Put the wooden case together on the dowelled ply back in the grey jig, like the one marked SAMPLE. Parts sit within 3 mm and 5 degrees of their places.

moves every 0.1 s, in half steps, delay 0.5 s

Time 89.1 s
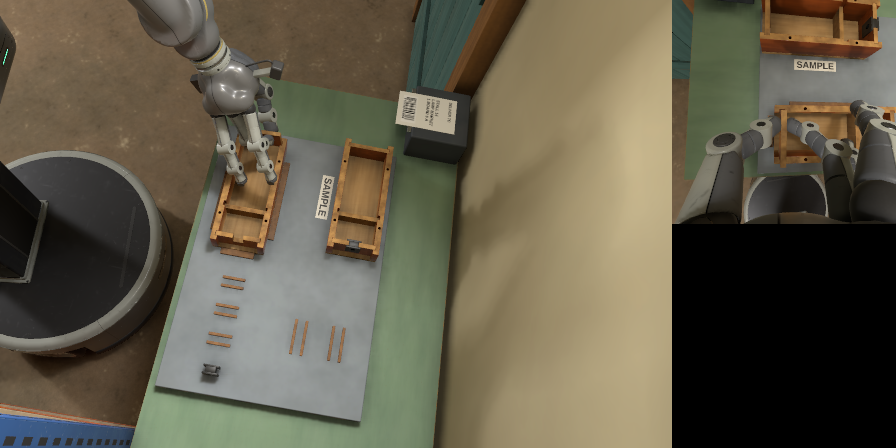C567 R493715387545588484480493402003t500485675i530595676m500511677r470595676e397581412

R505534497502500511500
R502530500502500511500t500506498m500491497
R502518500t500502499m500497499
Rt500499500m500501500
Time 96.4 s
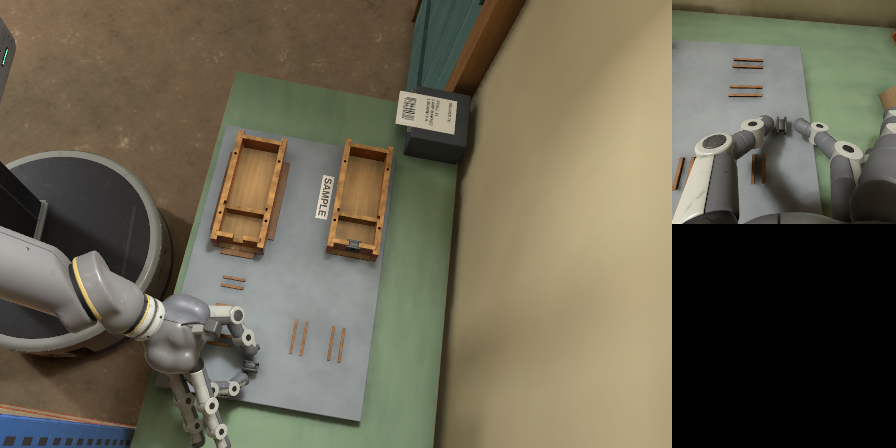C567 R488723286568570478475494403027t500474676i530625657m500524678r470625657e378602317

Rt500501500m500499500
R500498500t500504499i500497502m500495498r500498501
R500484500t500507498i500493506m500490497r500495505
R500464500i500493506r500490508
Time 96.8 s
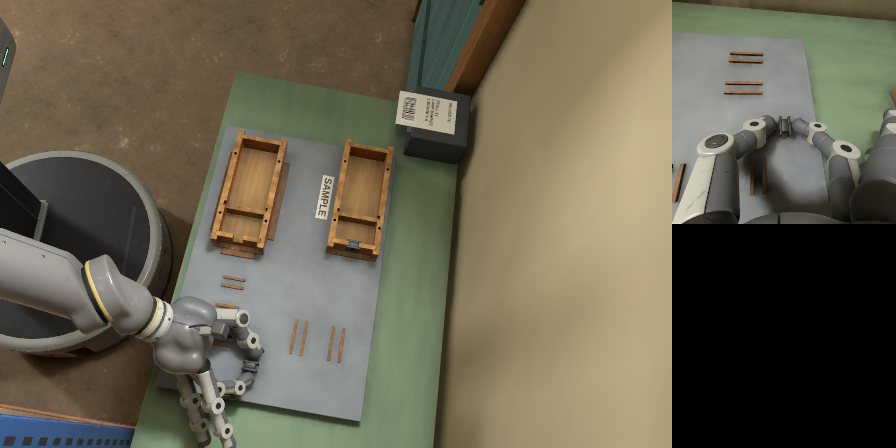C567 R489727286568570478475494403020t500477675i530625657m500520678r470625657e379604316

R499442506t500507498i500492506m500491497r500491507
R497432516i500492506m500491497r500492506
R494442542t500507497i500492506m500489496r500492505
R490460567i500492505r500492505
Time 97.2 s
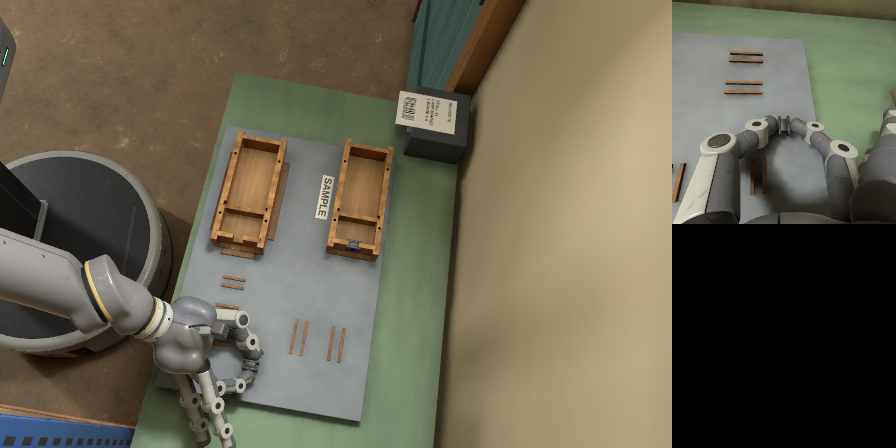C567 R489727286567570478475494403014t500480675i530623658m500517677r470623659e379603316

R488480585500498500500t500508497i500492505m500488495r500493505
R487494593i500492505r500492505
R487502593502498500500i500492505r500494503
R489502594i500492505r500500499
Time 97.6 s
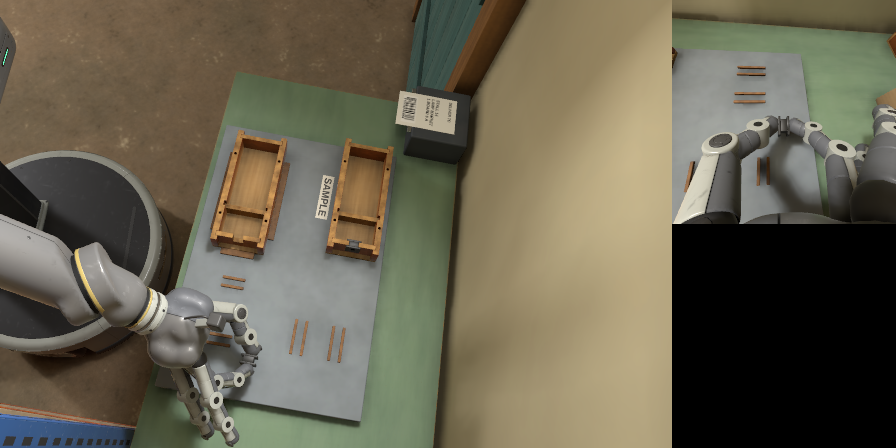C567 R488714289568570477475493403011t500482675i530614665m500515677r470612667e376593325

R488500595500498500500i500493503r500499500
R486500595500496500500r500496502
R487502591
R487506583i500498501r500495502
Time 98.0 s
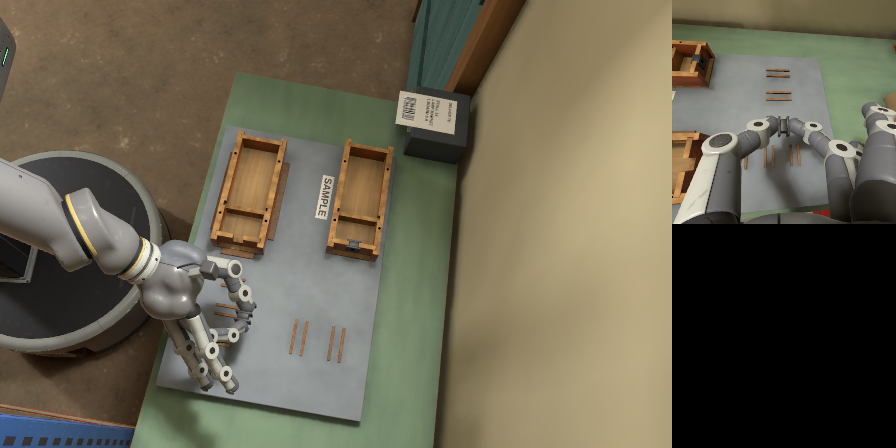C567 R485710308568570478476493403010t500482675i530605671m500515677r470603673e376585335

R491516559
R496524532r500498501
R498520510502498500500
R500512502
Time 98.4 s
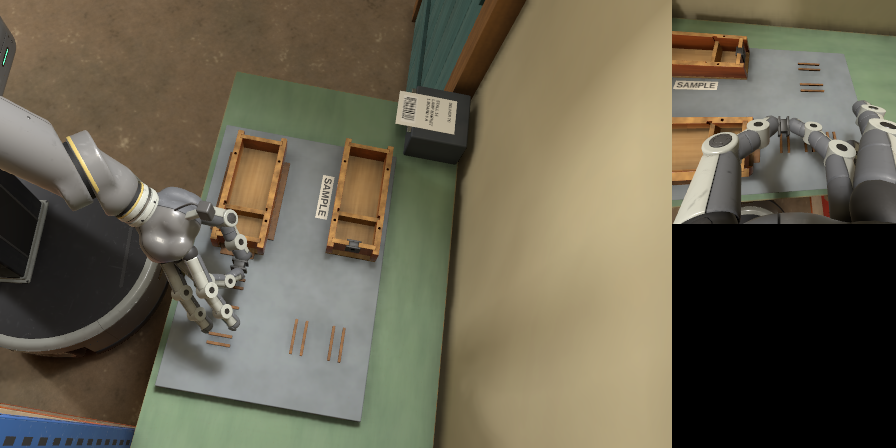C567 R483711329568570480477494403010t500482675i530597675m500515677r470600674e379581345

R500506500
hold
hold
R500500500
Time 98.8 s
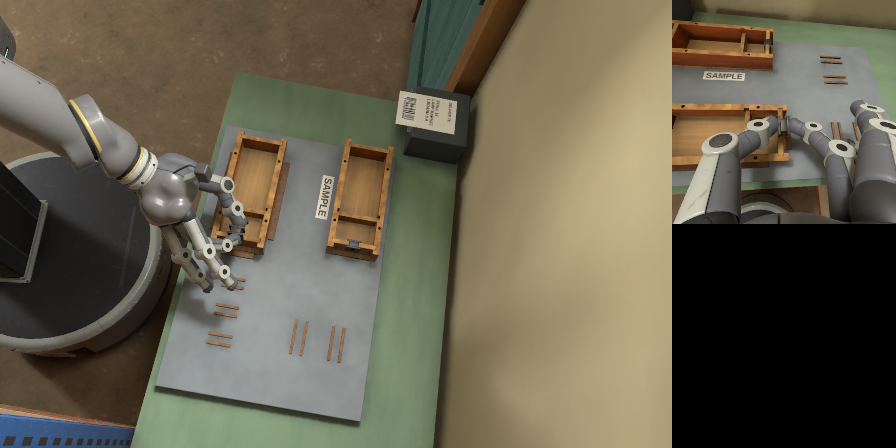C567 R481714340568570480478494403010t500482675i530595676m500515677r470596676e383581346

hold
hold
hold
R500502500
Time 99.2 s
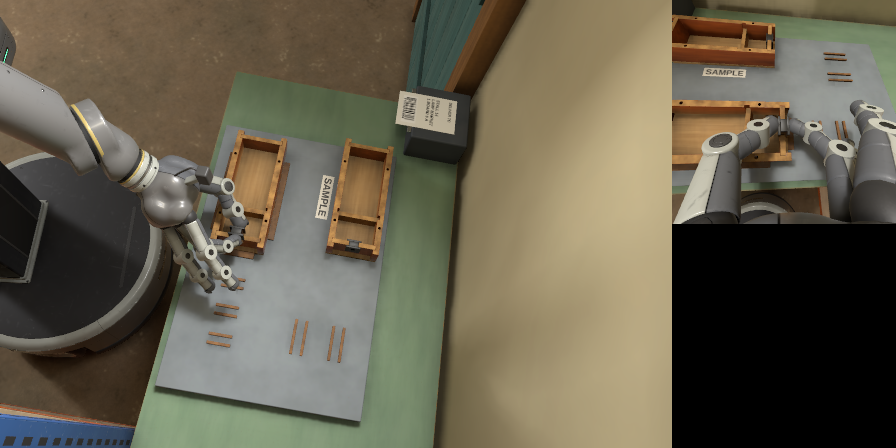C567 R481715339568570481478494403010t500482675i530595676m500515677r470596676e383582345

R500506498500502498500
R502508498
R500510500
R500508500
R500508500
R500508500
R500508500
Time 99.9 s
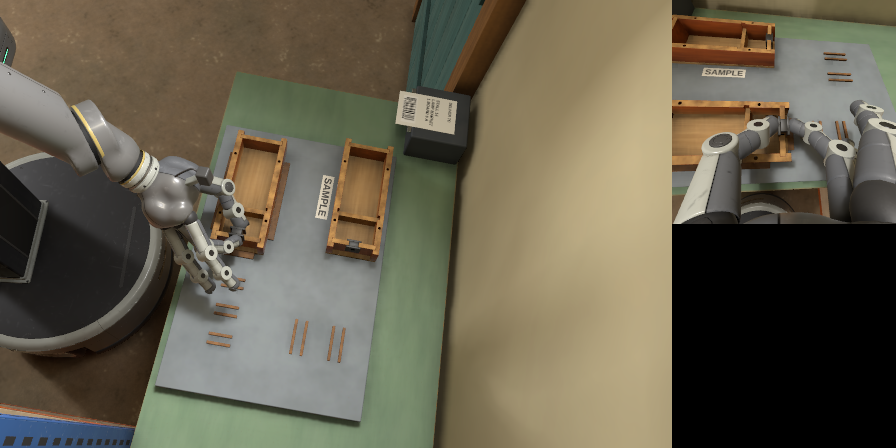C567 R481716339569570480477495403010t500482675i530595676m500515677r470596676e384583344

hold
R500502500
hold
hold
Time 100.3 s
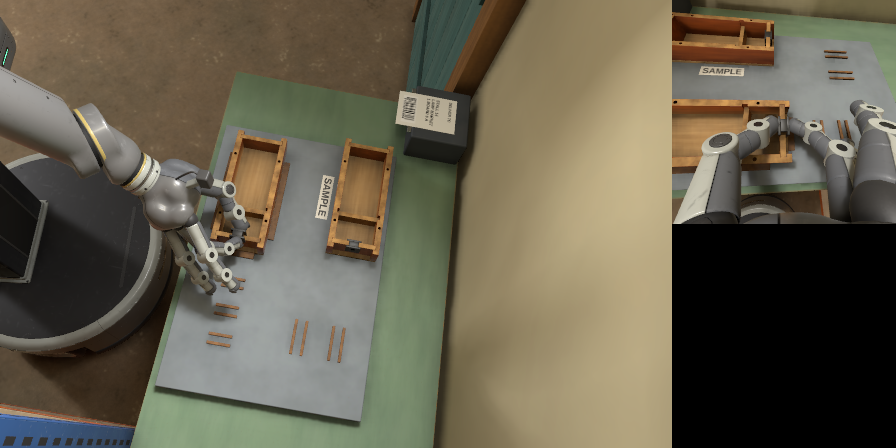C567 R481718339569570480477495403010t500482675i530595676m500515677r470596676e386584342

hold
R500506500
R500512500
R500516500500500502500
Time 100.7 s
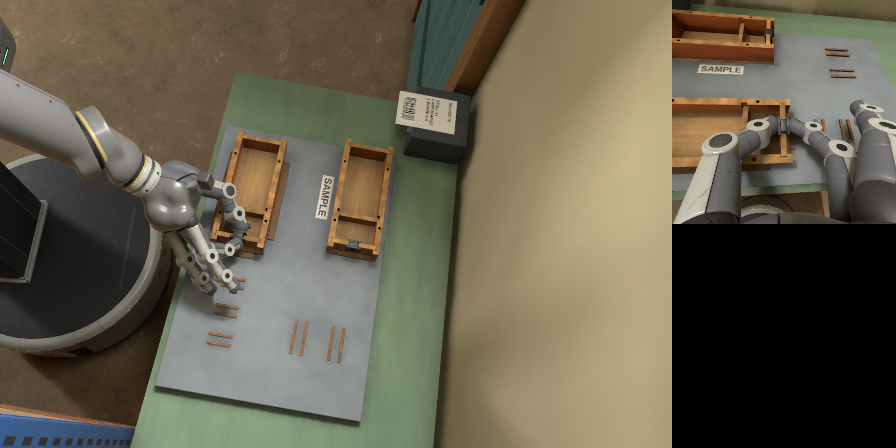C567 R481719339569570480477495403010t500482675i530595676m500515677r470596676e386585341

R500514502t500506498m500491497r500499500
R500508502t500502499m500497499r500499500
R500504500t500499500m500501500r500501500
Rt500498500m500502500r500501500
Rt500497500m500503500
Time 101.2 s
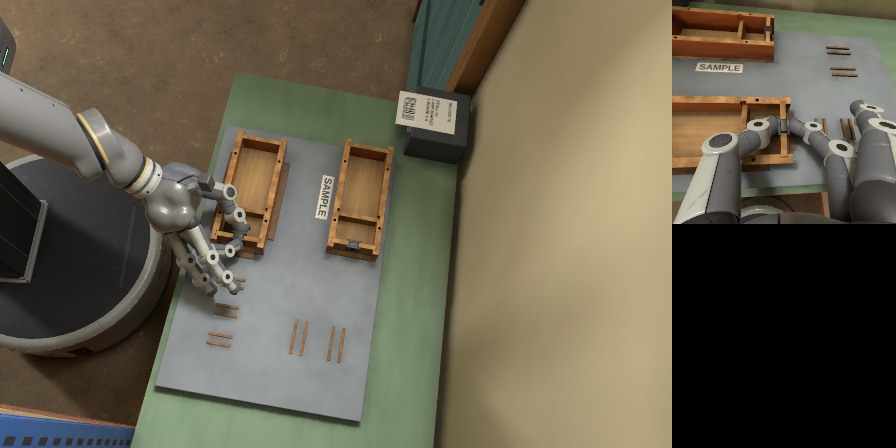C567 R481721339568570480477495403010t500482675i530595676m500515677r470596676e388587340

hold
hold
Rt500498500i500512494m500502500r500512493
Ri500519489m500502501r500520488
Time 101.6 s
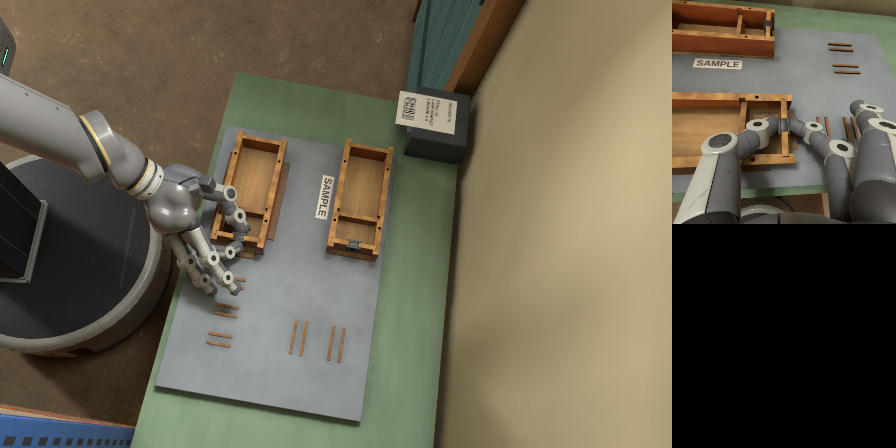C567 R481723339568570480477494403013t500480675i530595676m500517677r470596676e389587339

R500498500t500498501i500520488m500503501r500520487
R500482500i500516489r500516489
R498464500t500495500i500513490m500505500r500511491
R493442503t500491500i500509493m500509500r500508494
R485428503i500506495
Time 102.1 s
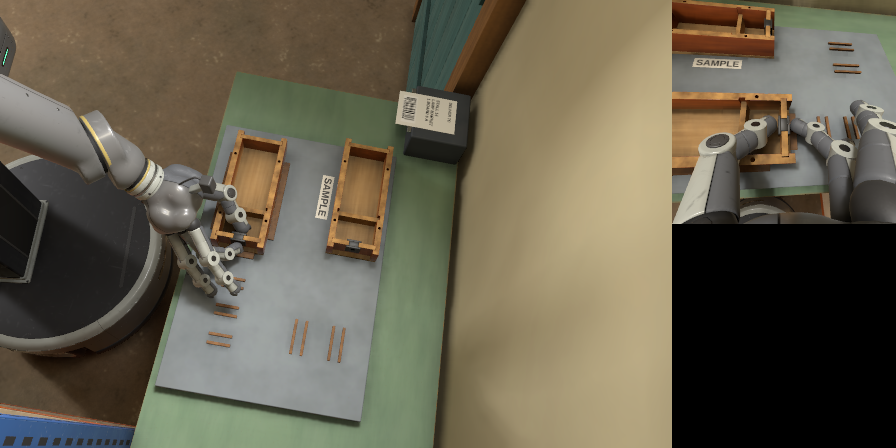C567 R481723339568570480477494403018t500478675i530600674m500519677r470601674e389587339

R466428508m500506500r500504496
R447438513r500502498
R449456511i500502498
R464474508t500499500
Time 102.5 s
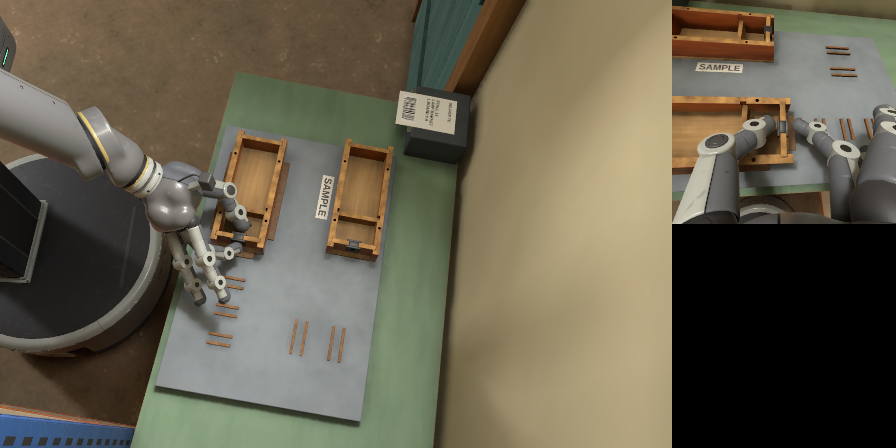C567 R481717339568570480477494403025t500475676i530620661m500523678r470621660e384582346

R483490503
hold
hold
hold
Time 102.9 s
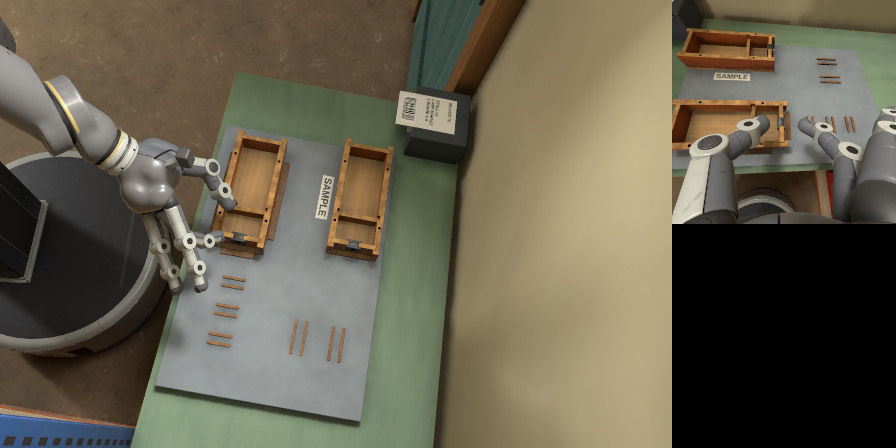C567 R472703341568570480477494403039t500468676i530622659m500530678r470624657e369572363

hold
hold
hold
hold
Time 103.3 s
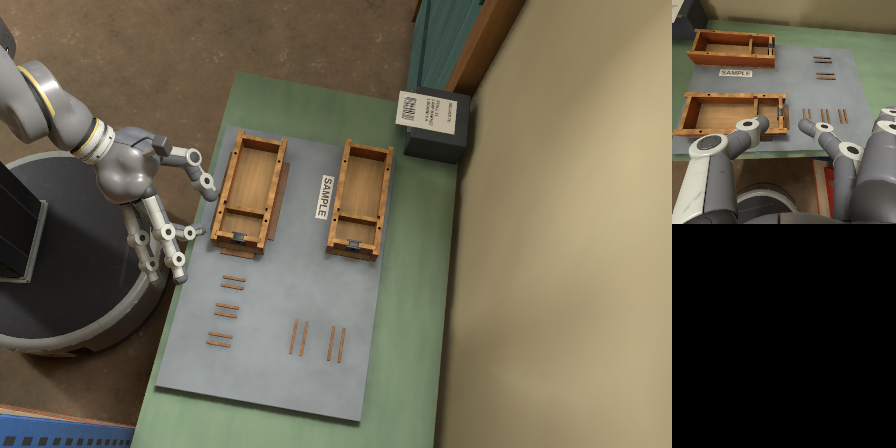C567 R469700342568570480477494403040t500467676i530623659m500530678r470625657e366571365

hold
hold
hold
hold
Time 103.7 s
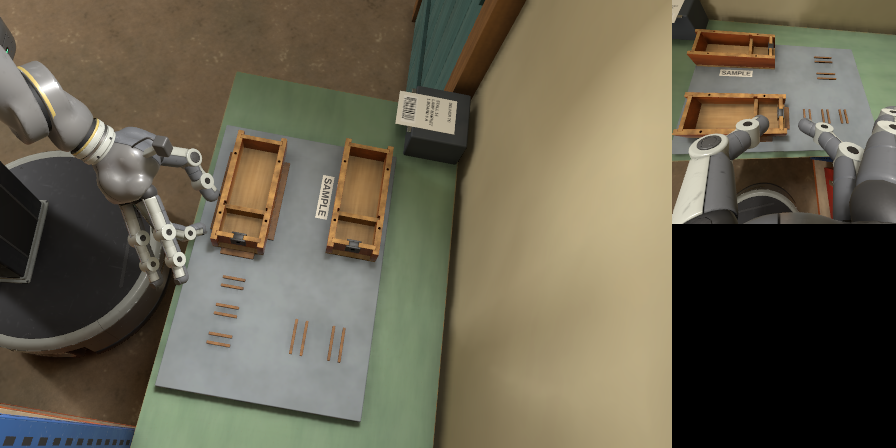C567 R469700342568570480477494403040t500467676i530623659m500530678r470625657e366571365

hold
hold
hold
hold
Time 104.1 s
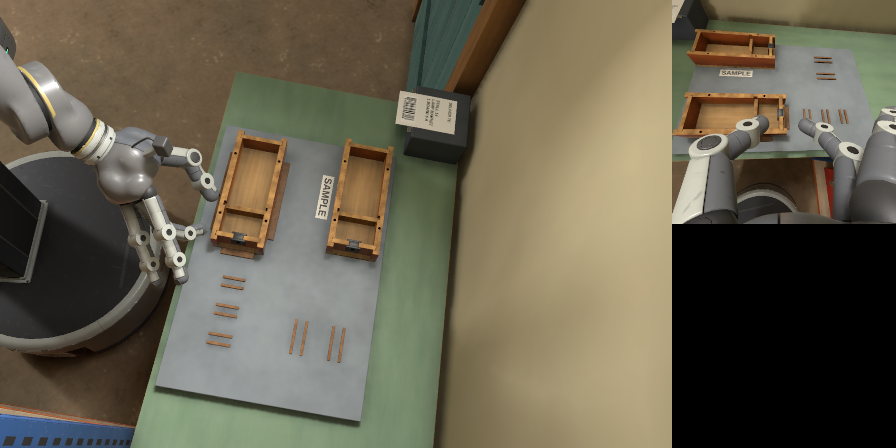C567 R469700342568570480477494403040t500467676i530623659m500530678r470625657e366571365

done
